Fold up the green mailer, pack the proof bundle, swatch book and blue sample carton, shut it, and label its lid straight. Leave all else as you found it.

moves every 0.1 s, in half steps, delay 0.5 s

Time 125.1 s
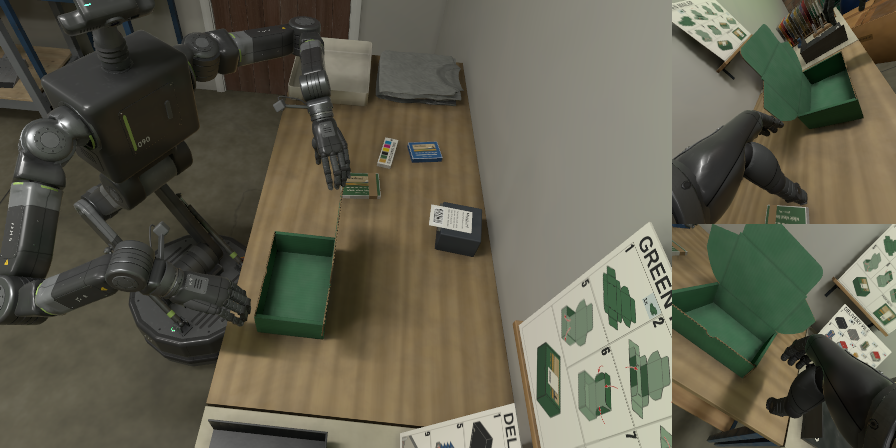C552 R446713360517598500598483499063t515508624i521585626m504585625r487586622l473588609e345706358 L497713461506598484467517593096t515512623i521394624m504394626r487393622l472396602e478678568

hold
hold
Li500499500
Lt500506498i500493497m500496498r500498499
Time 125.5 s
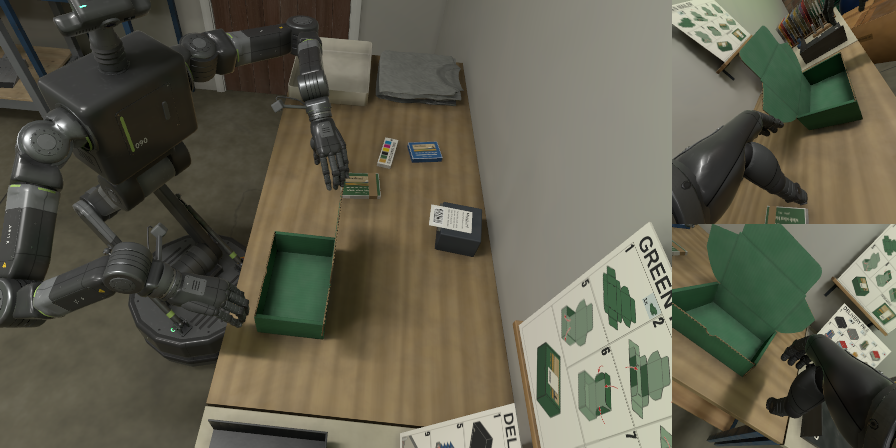C552 R446713360517598500598483499063t515508624i521585626m504585625r487586622l473588609e346706357 L497713460506598484467517593096t515512623i521394624m504394626r487393622l472396602e478678569

Lt500514493i500483490m500488493r500492496l500496497
Lt500519488i500479486m500484490r500484490l499489492
Lt502517487i500483487m500484488r501482487l498485488
Lt500511490i500490490m500490491r501488490l498484486
Lt498505494i500495494m500491492r500492493
Lr500494495
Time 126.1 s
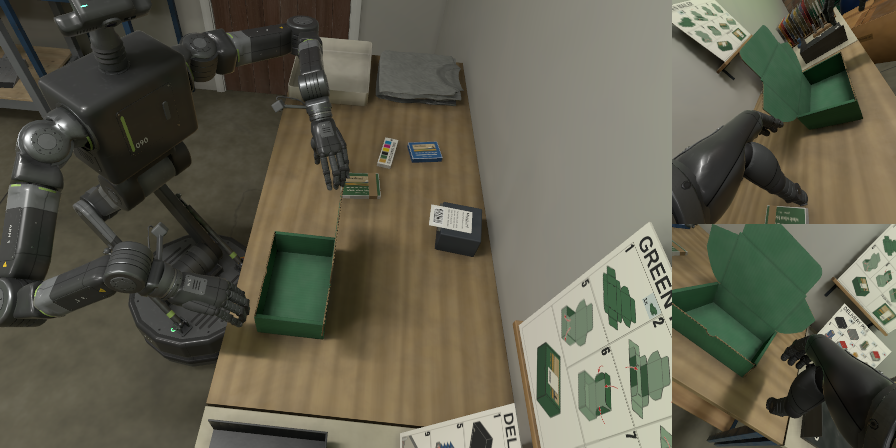C552 R446713360517598500598483499063t515508624i521585626m504585625r487586622l473588609e346706357 L497713461506598484467517593096t515519621i521388622m504390623r487391621l472395602e478678569

Lt499501499l499496495
L510506512503504500500t501496504i500507505m500506505r500506505l501505506
L537524537507512502500t501490509i500512510m500512510r500512510l502511510
L561542561510520502500t501489509i500512510m500512510r500512510
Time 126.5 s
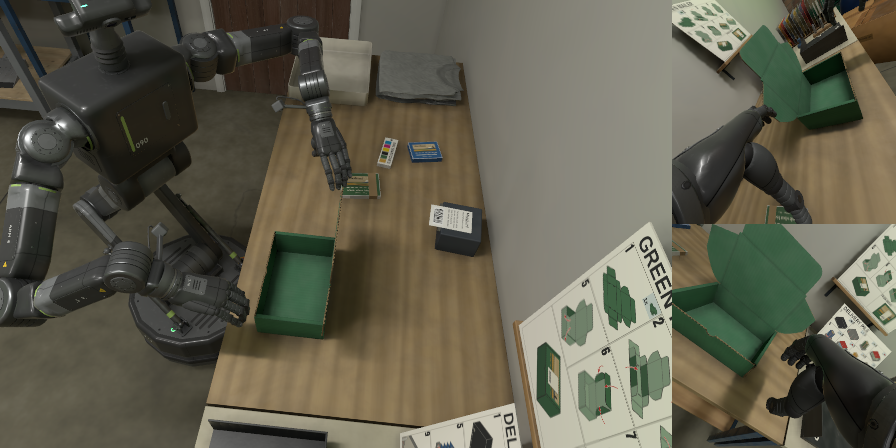C552 R446713360517598500598483499063t515508624i521585626m504585625r487586622l473588609e346706357 L497713461506598484467517593096t516535608i521372609m504374612r488374608l470380589e478678569

L573550572513526502500t501490507i500511508m500511508r500510507
L575550575513526502500t500493504i500506504m500505504l499500500
L576548572513526502500t500495503i500504503m500504503r500504502
L573548572514526501500i500501500m500501500
